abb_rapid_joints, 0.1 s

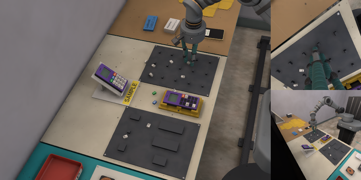R joints 98 -79 50 83 -15 55 49, 455 -297 797, 1 0 -100, -99 -13 -1, 22. Torso joints 687. Camera 265 735 1830, 27 -59 -76, -94 -34 -7
MoveAbsJ [97.6,-78.9,49.8,82.5,-14.7,55.3,49.3], vmax, fine, tool0;
g_MoveTo 22.4;
Set_torso [687.5];

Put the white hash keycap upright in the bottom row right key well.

g_MoveTo 16.3;
